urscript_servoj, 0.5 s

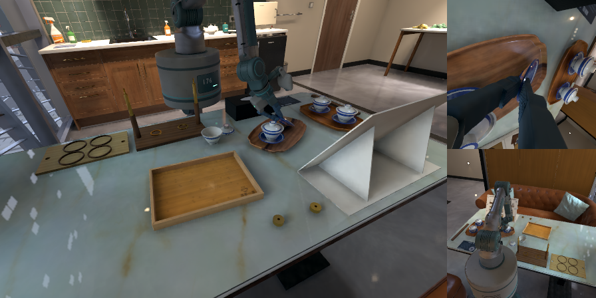R joints 13 58 106 78 34 -62, 585 9 806, 24 51 -83, 34 75 56, 4. Torso joints 254. Base. Camera 988 -703 1187, -60 57 -56, 71 71 -3
servoj([0.2345, 1.0138, 1.8482, 1.3624, 0.6018, -1.0854])
rq_move(244)
set_torso([0.254])
set_base([0.000, 0.000, 0.0000])

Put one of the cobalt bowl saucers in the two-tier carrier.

servoj([0.4248, 0.8751, 1.8434, 0.9729, 0.9013, -1.0494])
rq_move(255)
